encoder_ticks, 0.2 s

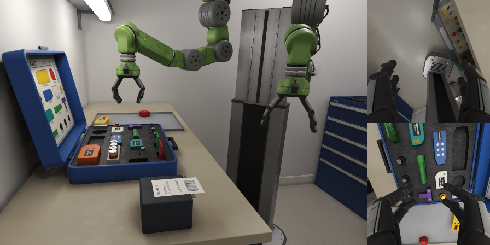R joints 25 -14 78 50 119 150 143, 463 -371 1043, 0 1 -100, 65 -76 0, 59, tips 19 -38 146, 18 38 146, -18 37 146, -18 -37 146. L joints 6 -45 76 85 71 -160 165, 369 229 1024, 0 0 -100, 19 -98 0, 126, tips 18 74 147, 18 -74 147, -18 -74 147, -18 74 147. Torso joints 826. Base. Camera 1199 364 1225, -82 -52 -26, -54 84 3
2329,1886,2930,2621,3399,3755,3679,59,19,-38,146,18,38,146,-18,37,146,-18,-37,146,2121,1540,2918,3019,2852,227,3929,126,18,74,147,18,-74,147,-18,-74,147,-18,74,147,826,0,0,2048

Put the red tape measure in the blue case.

2428,1825,2942,2648,3432,3707,3640,60,19,-38,146,18,38,146,-18,38,146,-18,-38,146,2120,1549,2899,3027,2844,234,3922,126,18,74,147,18,-74,147,-18,-74,147,-18,74,147,831,0,0,2048
